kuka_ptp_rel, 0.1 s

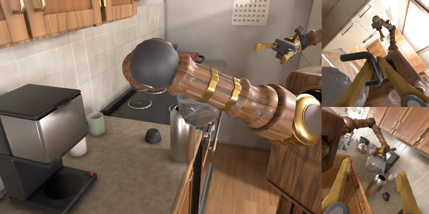R joints 139 48 38 115 36 -54 51, 385 -71 438, -18 98 -7, 95 19 25, 100. L joints 152 59 12 106 25 -75 131, 389 229 398, -13 -99 -6, -39 -1 92, 5. Torso joints 570. Camera -250 701 657, 81 -40 -43, -45 -89 -1

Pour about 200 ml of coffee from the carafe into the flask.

L: PTP_REL {A1 -0.46, A2 -0.71, A3 0.21, A4 -0.78, A5 0.55, A6 -0.54, A7 0.87}
L: GRIP(0.0)
